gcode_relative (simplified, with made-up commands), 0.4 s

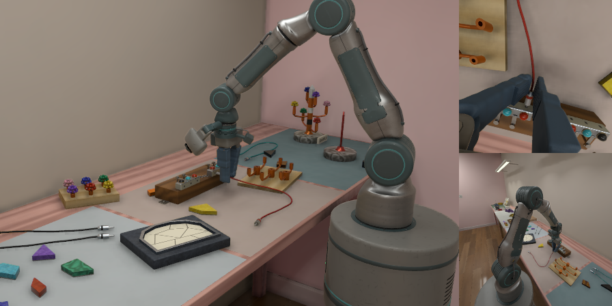R 493 70 46, -1 -6 -100, 8 100 -6, 9. Base. Camera -300 1431 604, 48 -83 -29, -86 -51 3

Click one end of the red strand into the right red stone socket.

G91 G1 X9.7 Y-0.4 Z-0.7 A-0.2 B0.9 C-0.5 S0.1
